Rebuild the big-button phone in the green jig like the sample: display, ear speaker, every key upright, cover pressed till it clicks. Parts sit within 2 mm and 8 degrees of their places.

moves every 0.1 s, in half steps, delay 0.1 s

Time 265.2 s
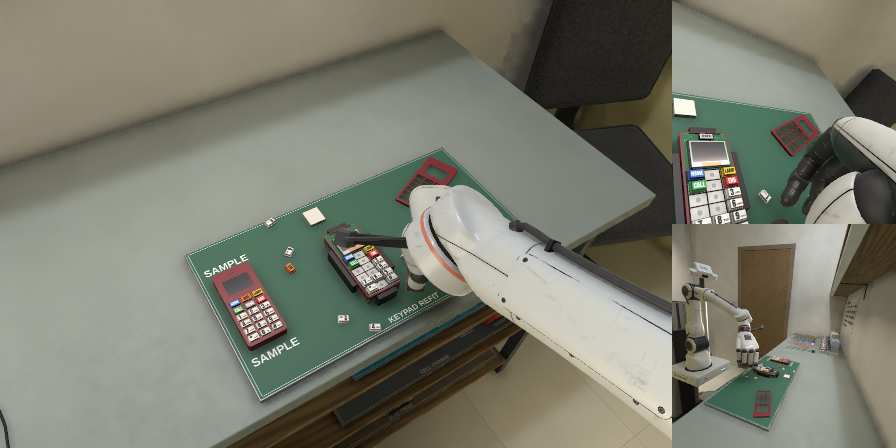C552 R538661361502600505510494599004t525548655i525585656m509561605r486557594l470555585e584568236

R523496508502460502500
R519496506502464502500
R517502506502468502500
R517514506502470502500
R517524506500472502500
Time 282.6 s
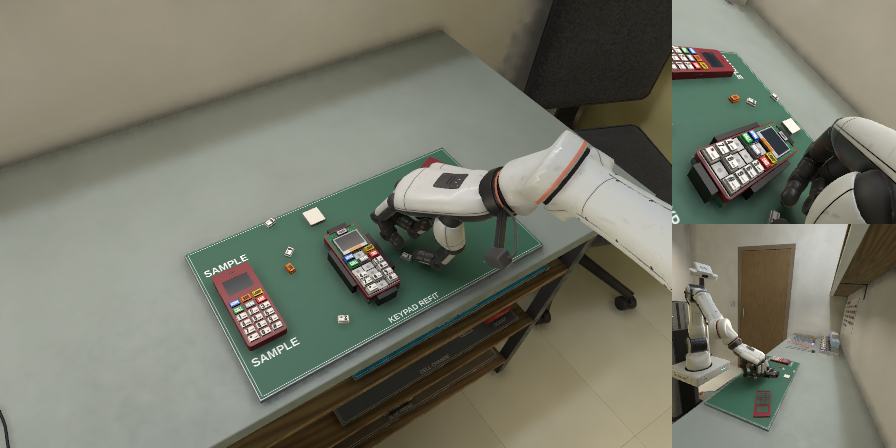C552 R536669371494600504418493557005t525548655i525585657m509562605r486557594l469556585e581570259

hold
hold
R500506498
R500512498
R500512498
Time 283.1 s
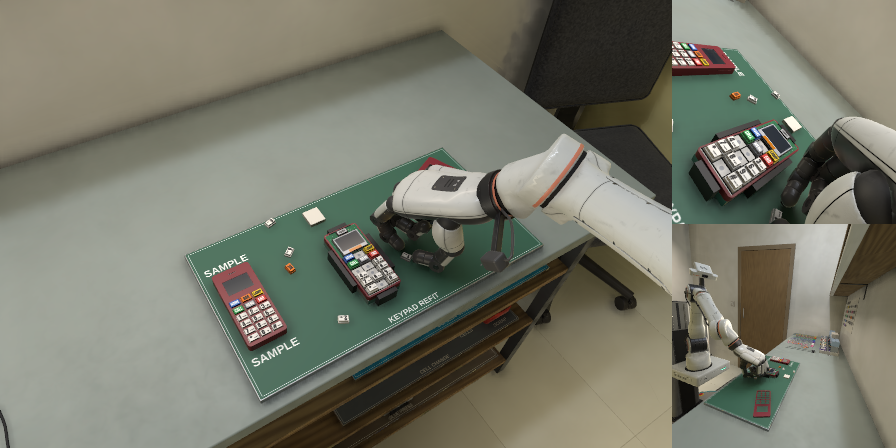C552 R536671371495600504418494557005t525548655i525585657m509562605r486557594l469556585e581570259

R500506498
hold
R502500500
hold
hold
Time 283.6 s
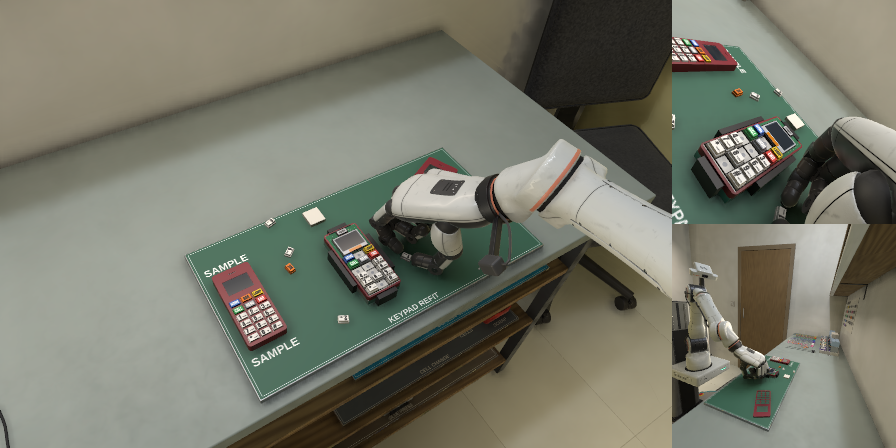C552 R536672371495600504418493556005t525548655i525585657m509562605r486557594l469556585e580570260

Rt499503499i500497500
R500498498t500505499i501495500
hold
Rt500503500i500495500
Rt500499500i500498499
Rt500501499i500497498m500500497r500501497l501500497
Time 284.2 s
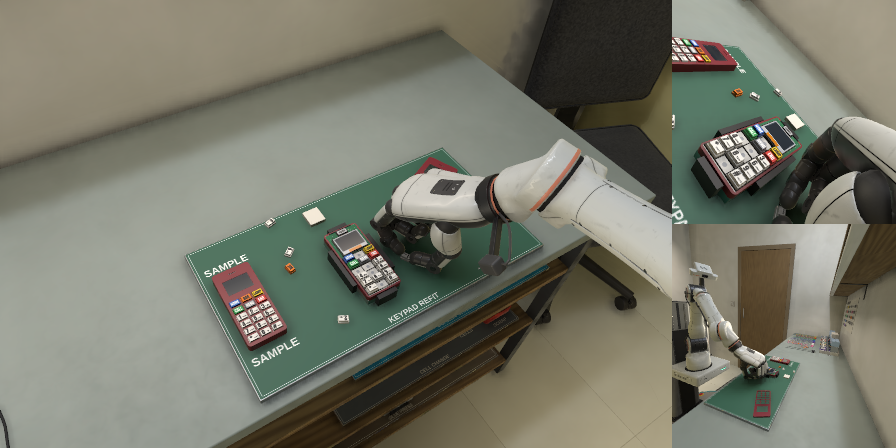C552 R536672371495600504418493557000t524551655i525582658m509562605r486557594l469556585e580570259

Rm500499495r500500496
Rt501504499i501497499r500500496l501501496
Rm500500495r500500496l501501496
Rr500500496
Rt500503499m500501497r500501497l500501497
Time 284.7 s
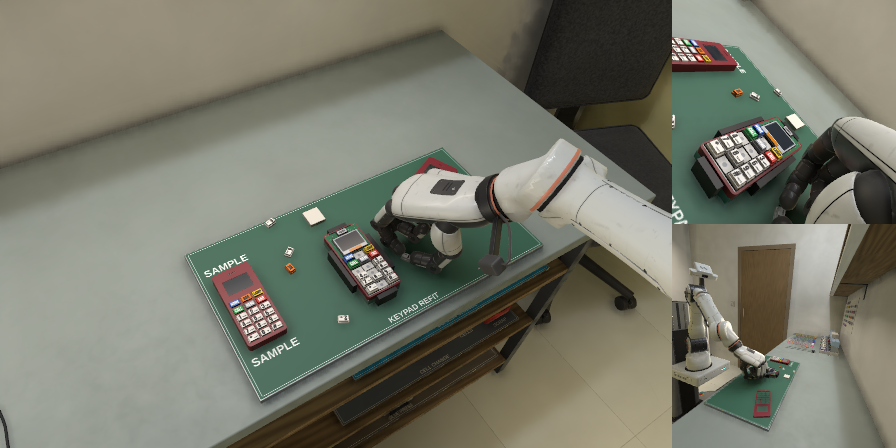C552 R536672371495600504418494557000t524551655i526582657m509562598r486557588l470557579e580570259

R500498498
R500488498m500500498r500502498
R502476498
R500464498500506502500
R498458496500512502500
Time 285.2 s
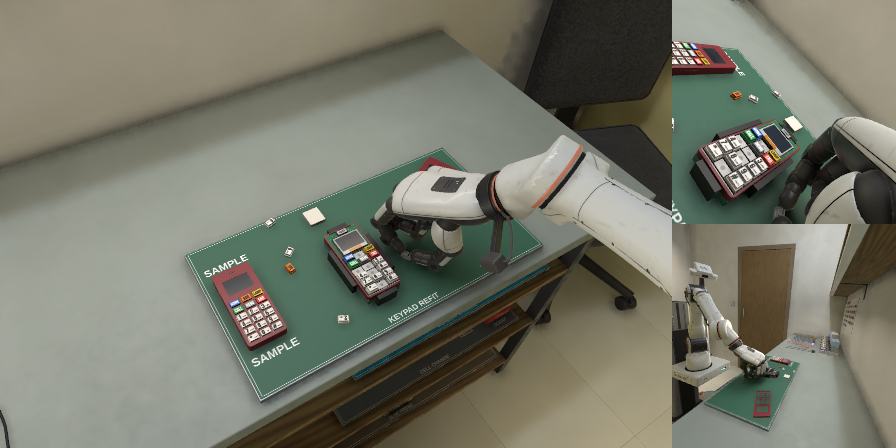C552 R536668371495600504418493557000t524551655i526582657m509562596r486559585l470558577e581570257

R493458495500524500500
R489464491500536498500
R487480489500540498500
R487492489502538500500
R489498489502538500500
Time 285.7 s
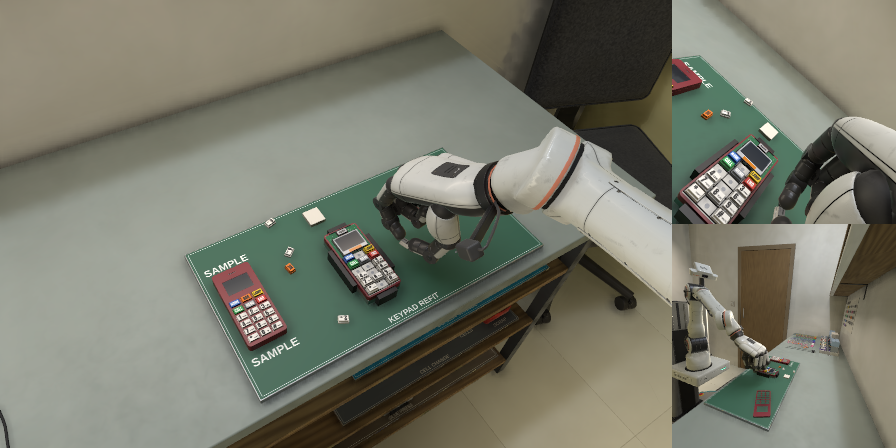C552 R533660370496600505437494578000t524551655i526582657m509562595r486559585l470558577e581568246

R489498491502536500500
R489498493500534500500
R489500491500532498500
R489498491502532498500
R489498491502534498500
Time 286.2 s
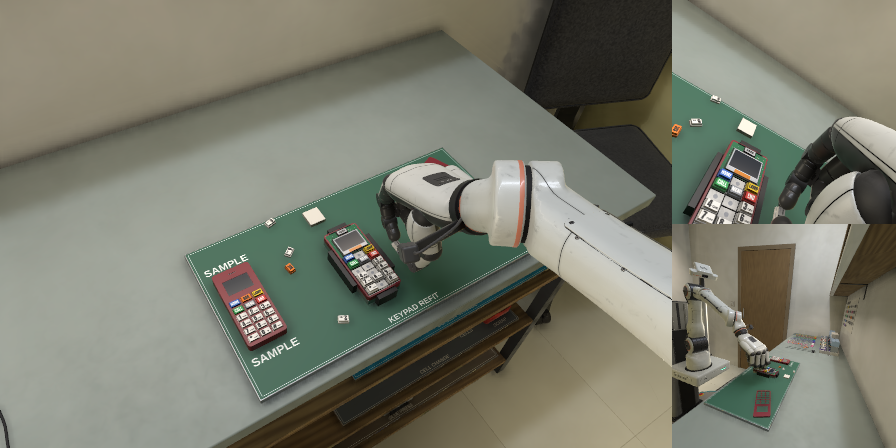C552 R530660367498600507469493595000t524551655i526582657m509562595r486559585l470558577e582568241

R489500491500534498500
R489500493500534500500
R489500491500538500500
R487500489500546498500
R483500488500554498500
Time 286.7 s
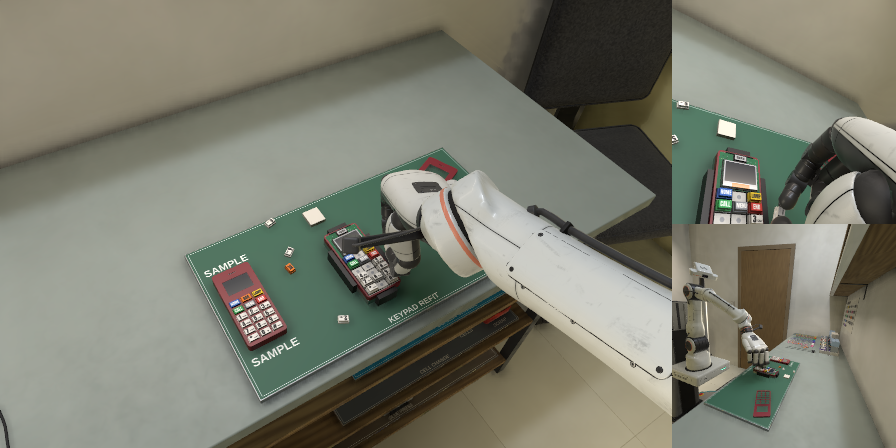C552 R527660365499600507500493600000t524551655i526582657m509562595r486559585l470558577e581568242

R479500488500560498500
R479500486498564498500
R479502486498564498500
R479502486498562498500
R479502486496562496500
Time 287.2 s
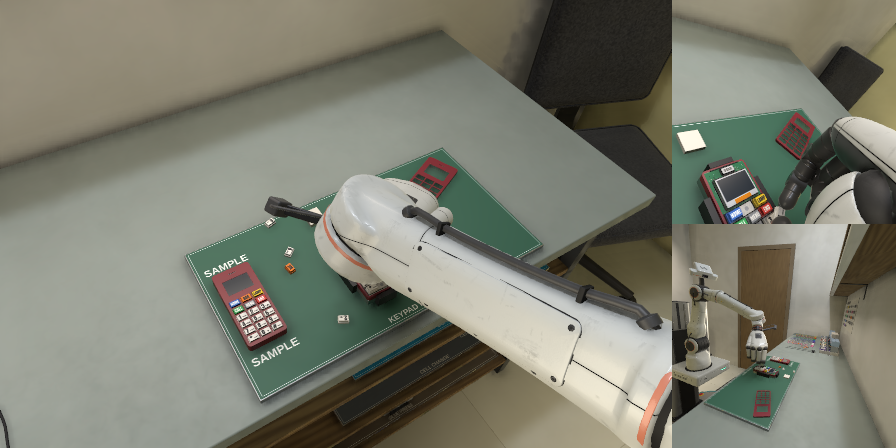C552 R521660362503600508559492580000t524551655i526582657m509562595r486559585l470558577e570570253

R479502486496562498500
R481504488496554498500
R485504491496544498500
R489512493496532498500
R493518493498520498500
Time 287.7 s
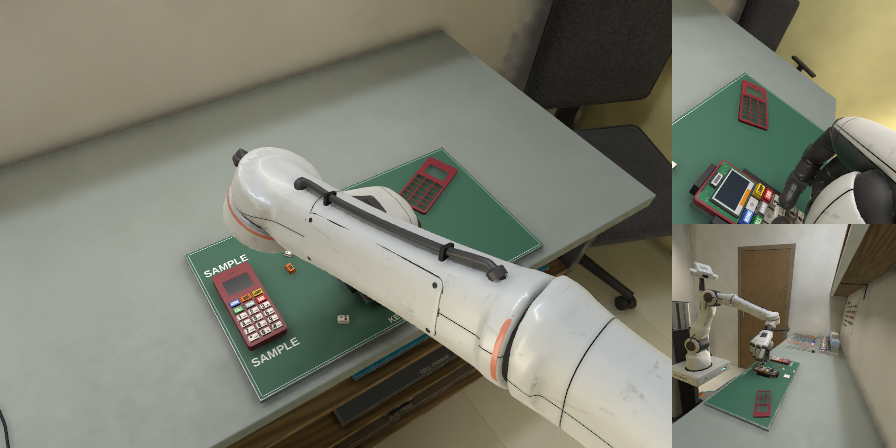C552 R517660360506600505588492547000t524551655i526582657m509562595r486559585l470558577e556576265

R498520496498510500500
R502516498498504500500
R504510498498502500500
R502502498
hold
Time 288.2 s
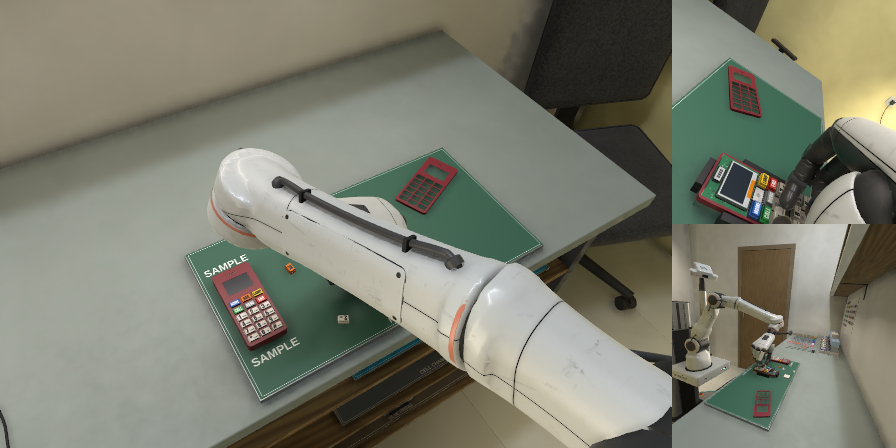C552 R516664359507600503591492541000t524551655i526582657m509562595r486559585l470558577e554578267

hold
hold
R502504498
R502510498
R502510498
hold
